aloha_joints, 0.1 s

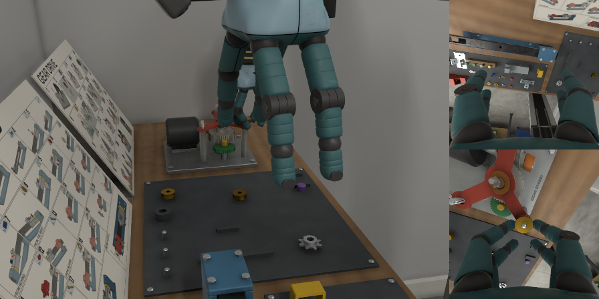R joints 7 94 -52 119 69 -49 -158, 289 -406 958, 0 0 -100, -98 -22 0, 24, tips 18 -20 131, 19 20 131, -19 18 130, -19 -18 131. L joints 73 40 -70 98 -102 100 -35, 489 163 1156, 0 0 -100, 0 -100 0, 112, tips 19 66 131, 19 -66 131, -19 -66 131, -19 66 131. Torso joints 899. Base. Camera 627 473 1286, -28 -88 -39, -95 31 -2
[1.268, 0.699, -1.218, 1.710, -1.781, 1.752, -0.619, 1.00, 0.019, 0.066, 0.131, 0.019, -0.066, 0.131, -0.019, -0.066, 0.131, -0.019, 0.066, 0.131, 0.116, 1.641, -0.902, 2.072, 1.198, -0.859, -2.756, 0.22, 0.018, -0.020, 0.131, 0.019, 0.020, 0.131, -0.019, 0.018, 0.130, -0.019, -0.018, 0.131, 0.899, 0.000, 0.000, 0.000]

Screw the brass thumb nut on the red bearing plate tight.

[1.268, 0.699, -1.218, 1.711, -1.781, 1.752, -0.619, 1.00, 0.019, 0.066, 0.131, 0.019, -0.066, 0.131, -0.019, -0.066, 0.131, -0.019, 0.066, 0.131, 0.129, 1.621, -0.894, 2.056, 1.199, -0.882, -2.402, 0.07, 0.019, -0.010, 0.127, 0.019, 0.005, 0.125, -0.019, 0.006, 0.126, -0.019, -0.005, 0.126, 0.899, 0.000, 0.000, 0.000]
